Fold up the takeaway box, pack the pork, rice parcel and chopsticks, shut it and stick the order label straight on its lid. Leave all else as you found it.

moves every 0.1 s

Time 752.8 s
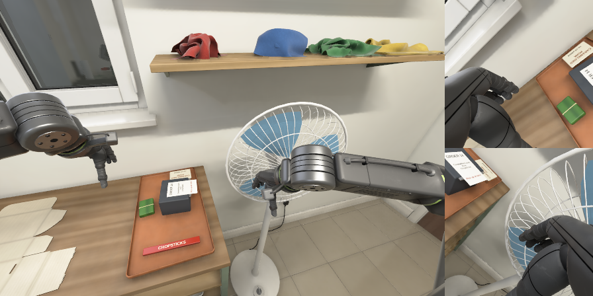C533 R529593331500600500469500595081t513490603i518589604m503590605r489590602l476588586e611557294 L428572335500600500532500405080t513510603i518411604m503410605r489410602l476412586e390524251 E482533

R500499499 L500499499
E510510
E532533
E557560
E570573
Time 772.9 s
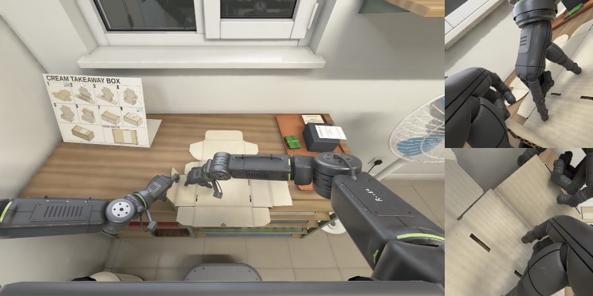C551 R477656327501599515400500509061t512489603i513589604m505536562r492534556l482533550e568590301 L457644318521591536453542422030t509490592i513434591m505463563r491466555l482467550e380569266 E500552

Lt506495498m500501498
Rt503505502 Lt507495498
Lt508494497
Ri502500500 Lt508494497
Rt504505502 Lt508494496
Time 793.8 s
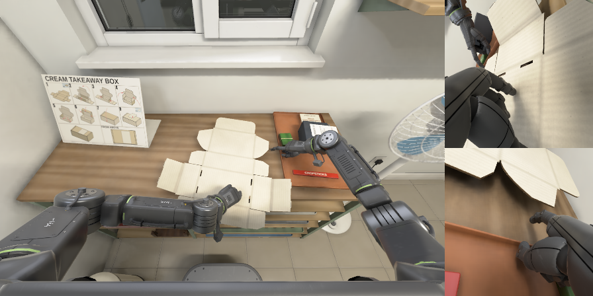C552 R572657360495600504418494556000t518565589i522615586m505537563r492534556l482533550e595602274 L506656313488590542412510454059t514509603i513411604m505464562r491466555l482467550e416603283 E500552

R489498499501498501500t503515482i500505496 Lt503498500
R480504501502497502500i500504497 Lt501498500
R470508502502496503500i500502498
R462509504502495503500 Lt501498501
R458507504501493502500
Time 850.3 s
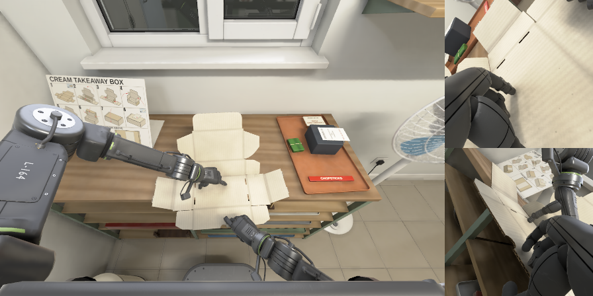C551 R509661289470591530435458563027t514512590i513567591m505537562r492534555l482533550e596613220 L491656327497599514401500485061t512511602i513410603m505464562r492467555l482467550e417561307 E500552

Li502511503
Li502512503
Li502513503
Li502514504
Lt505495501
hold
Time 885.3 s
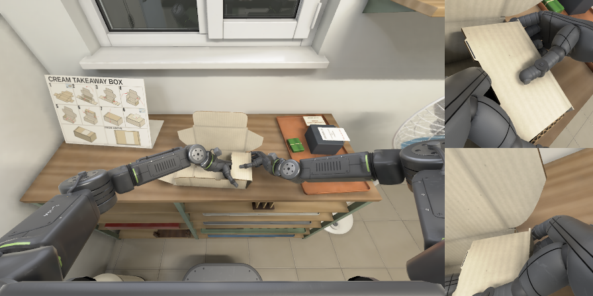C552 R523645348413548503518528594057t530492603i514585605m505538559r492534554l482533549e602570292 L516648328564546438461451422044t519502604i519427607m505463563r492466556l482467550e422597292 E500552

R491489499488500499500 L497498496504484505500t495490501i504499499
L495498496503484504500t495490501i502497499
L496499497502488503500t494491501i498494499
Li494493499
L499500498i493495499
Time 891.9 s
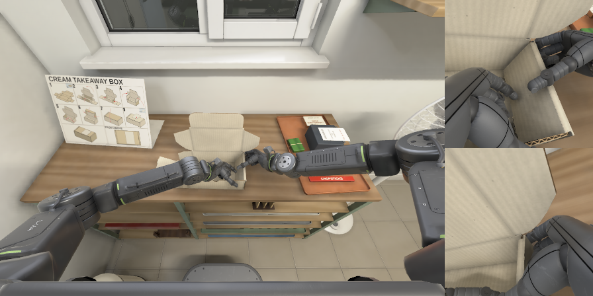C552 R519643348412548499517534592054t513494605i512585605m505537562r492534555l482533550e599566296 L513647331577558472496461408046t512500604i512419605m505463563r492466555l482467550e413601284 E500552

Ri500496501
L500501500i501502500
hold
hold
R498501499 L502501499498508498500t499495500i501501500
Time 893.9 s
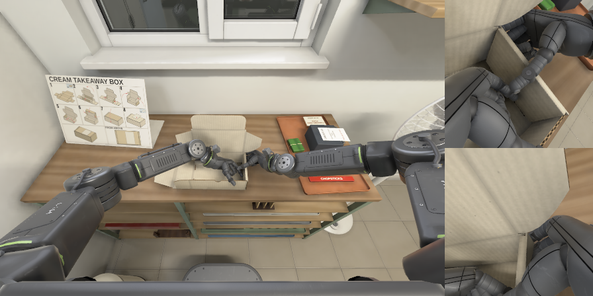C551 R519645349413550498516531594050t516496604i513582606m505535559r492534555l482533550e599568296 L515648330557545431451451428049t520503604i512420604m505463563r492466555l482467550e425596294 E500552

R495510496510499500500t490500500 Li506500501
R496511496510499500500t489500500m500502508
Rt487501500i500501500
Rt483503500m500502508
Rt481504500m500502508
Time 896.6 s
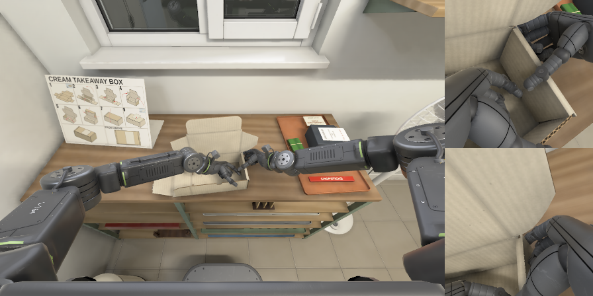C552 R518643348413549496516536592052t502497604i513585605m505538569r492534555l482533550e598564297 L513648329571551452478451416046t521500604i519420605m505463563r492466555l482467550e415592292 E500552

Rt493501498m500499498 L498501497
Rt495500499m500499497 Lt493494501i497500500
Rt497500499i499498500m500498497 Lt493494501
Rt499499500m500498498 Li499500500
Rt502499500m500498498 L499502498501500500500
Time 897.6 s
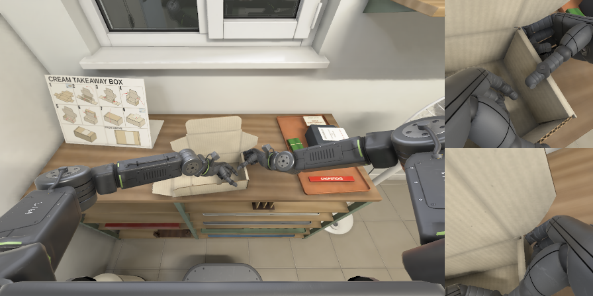C552 R518643348413549496515535592054t509495605i512585605m505536563r492534555l482533550e595561299 L512647329573552455481452415045t519499604i512419604m505463563r492466555l482467550e413591292 E500552

R497496503491498506500t503507495 L499495493505491504500
R497495505485497509500t501510489 L500489490507485506500
R506495509483497509500t501511487 L501485488509482507500t496496501
R520493509485497508500t501510490i500502499 L501481490512482507500e495515485
R534488505491495505500t500504501i500493501m500500499 L497478493515485509500t500504500
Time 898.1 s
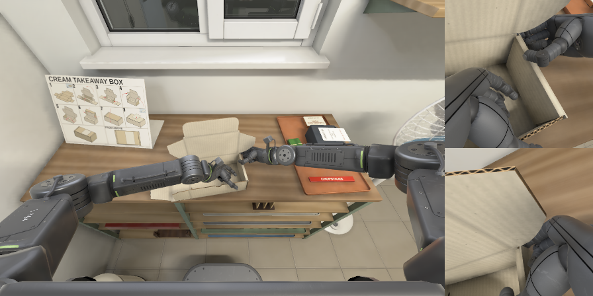C552 R518641350409538485507552585037t513509592i512581606m505536563r492534555l482533550e601574291 L512644326574561472499458409041t512495605i512419604m505463563r492466555l482467550e411595287 E500552

R537484498499493502500t499497501i500503499m500501500 L493477496517491510500t501507499
R533480491509491498500t500502498i500500496 L490477499518499511500
R526479486515491496500t500501496i500498489 L487478500519505512500
R520479482519491494500t500502497i500494488 L486479501519509513500
R514481481519492492500t500502499i500492488 L485480501518510514500
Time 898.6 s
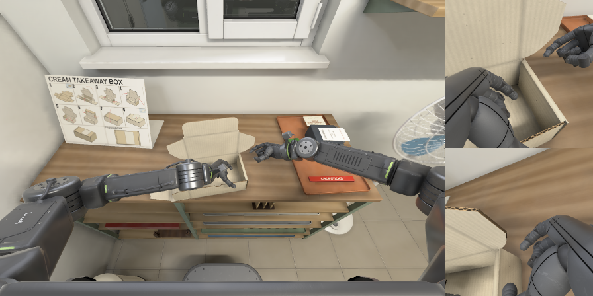C552 R530634347412542479499543590031t513511591i513573598m505537562r492534555l482533550e611576280 L508636326565576490506482402048t513502604i512419604m505463563r492466555l482467550e408594286 E500552

R507484480518492488500t500505499i500493498m500499500 L485481501518511514500
R499488480515492485500t502516497i502485500m500499498r500500498l500500499 L482482501517512514500
R490491479513492483500t501500500i500499498m500499500r500499500l500500501e502464511 L479484500515513514500
R484494479511493482500t500496501i500503496e499476510 L475486499512515514500
R481495479510494481500t499493501i500502497m500500501r500500501e497491507 L469489498508517514500
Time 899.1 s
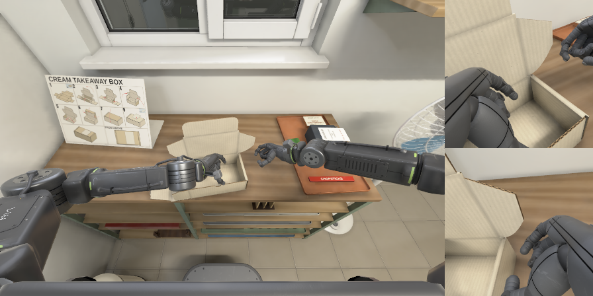C552 R531631340425563481496524597021t514517590i513565592m505536562r492533555l482533550e614565280 L500629327548588499491504401048t513502604i512419604m505463563r492466555l482467550e403587287 E500552

R480496479510495480500t499496500i500500499 L464493496504518515500
R479496481510495479500 L460495495502519515500e473461495
R479496481511495479500t500499500i500501500 L458496495500520515500e474461493
R478496482511495479500 L457497495499520516500e475462491
R479496481510495479500 L457497495498520516500e478464490
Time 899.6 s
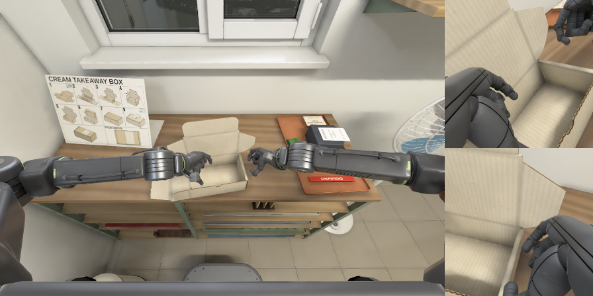C552 R523630332447583486494513599025t513513590i513565591m505536562r492534555l482533551e612567282 L485628325528596493465503407048t513502604i512419604m505463563r492466555l482467550e393573285 E500552

R478497480510495479500 L457497495498520516500
R478499480510495479500 L456498493498520515500
R474503480510495480500 L452499490499520515500
R470508481508496482500 L447502485499519514500
R467516484506497487500 L442506479500518512500
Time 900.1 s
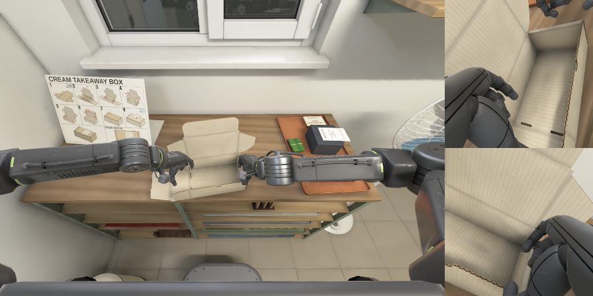C552 R515631325473596495489502599025t513513590i513566591m505536562r492534555l482533551e602571292 L466628322504599487441492419048t513502604i512419604m505463563r492466555l482467550e384562278 E500552

R469520489e463519521 L439510473500516510500
R479516493 L437512470500515508500
R489509496 L437514468500514507500
L437514467500514506500
L443513469500513506500
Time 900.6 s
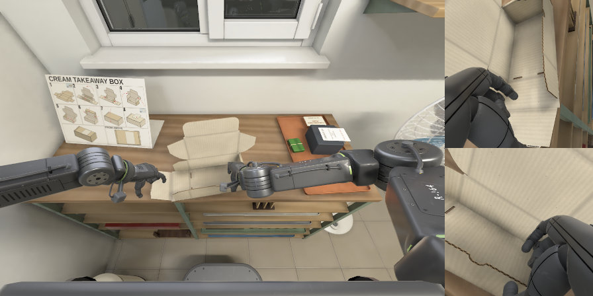C552 R507637322479598497488500599025t513513590i513566591m505536562r492534555l482533551e593575297 L441632311491599489427486433048t513502604i512419604m505463563r492466555l482467550e375557257 E500552

L460509478
hold
hold
hold
hold
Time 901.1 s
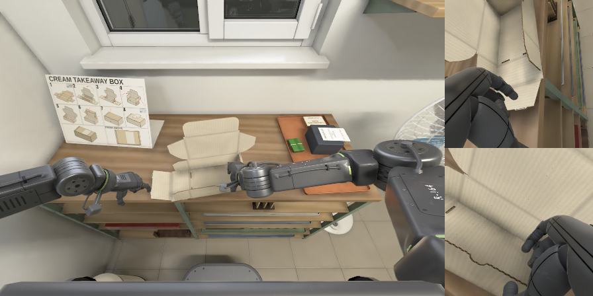C552 R507637323479598497488500599025t513513590i513566591m505536562r492534555l482533551e593576297 L430635306487599490423483439048t513502604i512419604m505463563r492466555l482467550e372556248 E500552

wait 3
R501500498
hold
hold
R501499498
hold
R501499499
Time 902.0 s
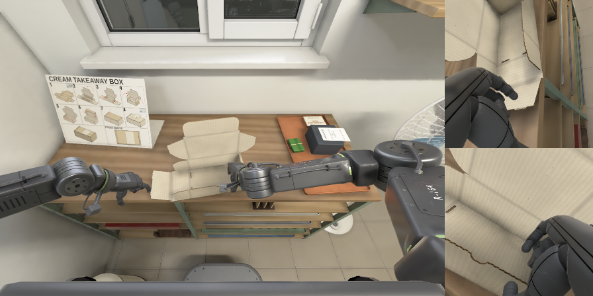C552 R507637322479598497488500599025t513513590i513566591m505536562r492534555l482533551e593576297 L430635306486599489423483439048t513502604i512419604m505463563r492466555l482467550e372556248 E500552

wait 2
R500506498500499500500
R499515497500497500500
R497523495500496500500
R497526495500495500500
R497522495
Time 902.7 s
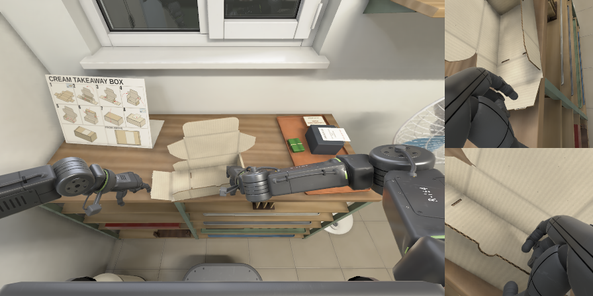C552 R506643321479598496484500599025t513513590i513566591m505536562r492534555l482533551e592579296 L430635306486599489423483439048t513502604i512419604m505463563r492466555l482467550e372556248 E500552

hold
hold
hold
hold
Ri500499500m500501504
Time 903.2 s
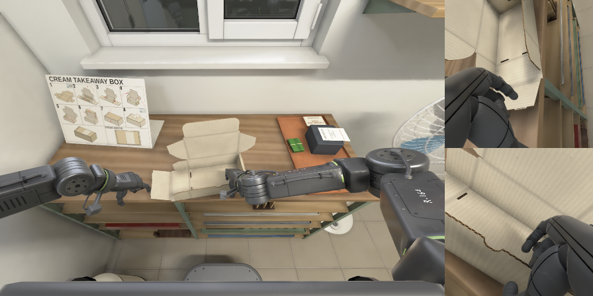C551 R506645321479598496483500598025t513513590i513566591m505536559r492534555l482533551e592580296 L430635306486599489423483439048t513502604i512419604m505463563r492466555l482467550e372556248 E500552

Rt501504500i501495500
hold
Ri500495500
R500503498500500500500t500502500i500495500
Rt500502500i500495500
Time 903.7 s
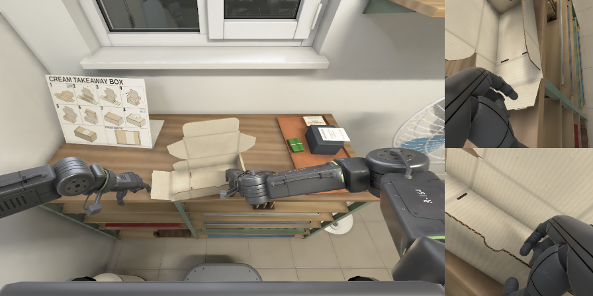C551 R506645321479598496483500598018t514517590i514559591m506536559r492534555l482533551e592580296 L430635306486599489423483439048t513502604i512419604m505463563r492466555l482467550e372556248 E500552

Rt500502500i501495500
Rt500504500i500495500
Rt500504500i500495500
Rt501504500i501495500
Rt501504500i501495500
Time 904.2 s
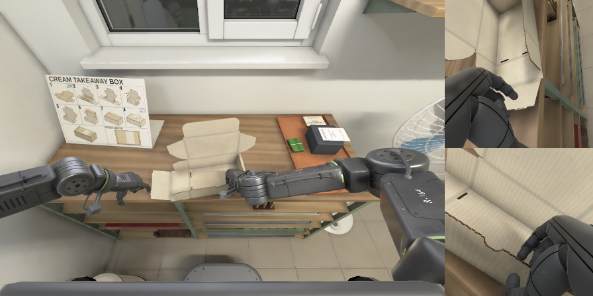C551 R506645321480598496482500598009t514522591i515551592m506536559r492534555l482533551e592580296 L430635306486599489423483439048t513502604i512419604m505463563r492466555l482467550e372556248 E500552

Rt501504500i501495500
Rt500504500i500495500
Rt500504500i500495500
Rt500503500i501495500
Rt500504500
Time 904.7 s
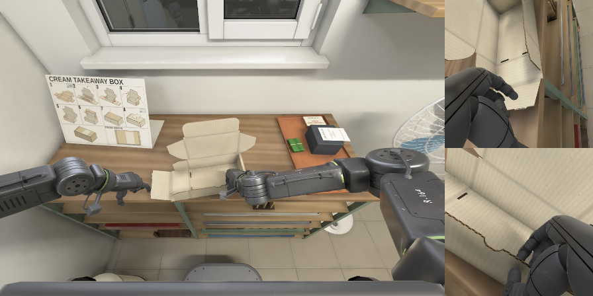C551 R506645321480598496483500598000t515528591i516545592m506536559r492534555l482533551e592580296 L430635306486599489423483439048t513502604i512419604m505463563r492466555l482467550e372556248 E500552

Rt500504500i500500499
Rt500505500
Rt500505500
Rt500501499i500499499
Rt501506496i502492496m500500502r500500499l501500498
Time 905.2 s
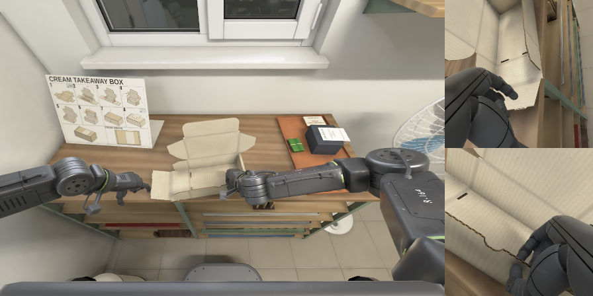C551 R506645321480598496482500598000t515532591i516545591m506536559r492534555l482533551e592580296 L430635306486599489423483439048t513502604i512419604m505463563r492466555l482467550e372556248 E500552

Rt502512492i503487492m499500500r500500497
Rt502515489i502485489m500500498
Rm500500498l500500498
R501502499t503516490m500500498r500500498
R503502502500502500500i503485490m500500498r500500498l500500498e499498502
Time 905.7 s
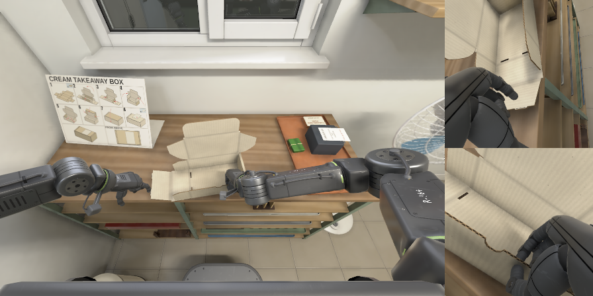C552 R506646321479598496483500598000t514532590i516544591m505537556r492534552l482533547e592581296 L430635306486599489423483439048t513502604i512419604m505463563r492466555l482467550e372556248 E500552

R506501506500506500500m500500498r500500498l501500498
R509501510500508500500
R510501513500510500500m500501498r500500498l500500498
R511501514500510500500
R510501514500511500500
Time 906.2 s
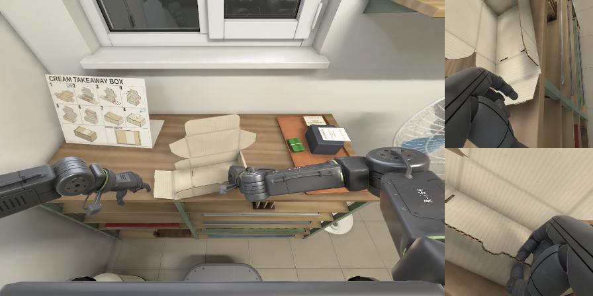C551 R508645325479598499493500600000t514532590i516543591m505538553r492534549l482533545e592580296 L430634306486599489423483439048t513502604i512419604m505463563r492466555l482467550e372556248 E500552

R509500511500509500500r500501498l500501498
hold
hold
hold
Rr499501500l500501500
hold
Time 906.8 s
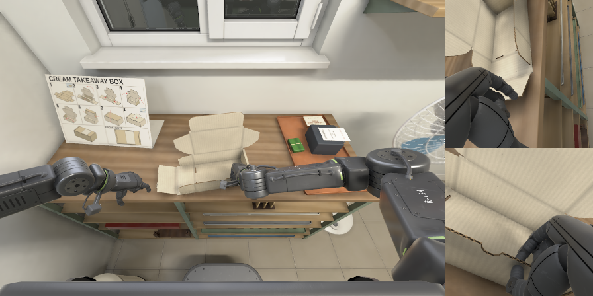C552 R510645327479598500499500600000t514532590i516543592m505538553r492535547l482535543e592580296 L430634306486599489423483439048t513502604i512419604m505463563r492466555l482467550e372556248 E500552

hold
B500494500
B500481500
B501465499
R506501499 B501454499
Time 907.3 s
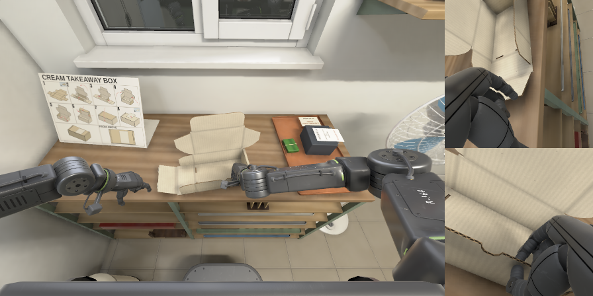C551 R512645328479598500500500600000t514532590i516543592m505538553r491535547l482535543e592580296 L432635307487599490423483439048t513502604i512419604m505463563r492466555l482467550e372556248 E500552

B501448499
B500450499
B500459499
R496500499500500499500 B500473500
hold
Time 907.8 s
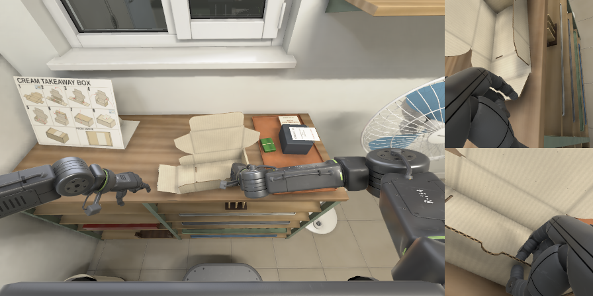C552 R509645328479598500500500600000t514532590i516543592m505538553r491535547l482535543e589581296 L429634306486598489423482439048t513502604i512419604m505463563r492466555l482467550e370556248 E500552

hold
hold
Rt504514492i503488491r500501499
Rt504513493i503489492
Rt504511494i502490493
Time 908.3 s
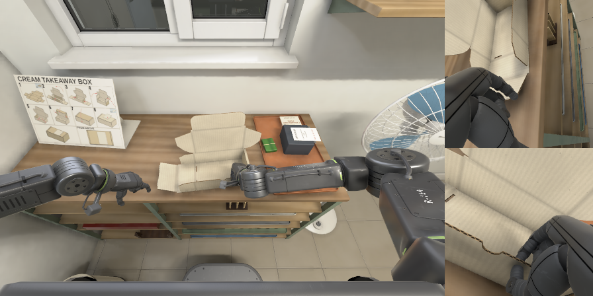C552 R510645327479598500500500600000t514532590i516543592m505538553r491536547l482535543e592581296 L430634306486599489423483439048t513502604i512419604m505463563r492466555l482467550e372556248 E500552

Rt504509495i502492494
Rt503508497i501493496
Rt503509495i502492494
Rt502508496i501492495
R501500499i500493495
